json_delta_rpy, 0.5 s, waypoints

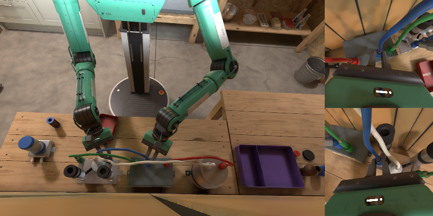R 667 -57 125, 63 32 -70, 47 -88 2, 16. L 678 123 145, 60 -31 -74, -47 -88 -1, 16. Base. Camera 805 127 880, -45 6 -89, -1 100 7

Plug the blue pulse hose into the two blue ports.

{"right": {"position": {"x": -1.5, "y": 0.7, "z": -28.4}, "rotation": {"roll": -0.5, "pitch": 2.6, "yaw": 0.2}, "grip": 0.00}, "left": {"position": {"x": -0.9, "y": -1.3, "z": -27.8}, "rotation": {"roll": 0.4, "pitch": 2.1, "yaw": -0.2}, "grip": 0.00}, "base": {"forward": 0.0, "left": -0.2, "turn_left": 0.0}}
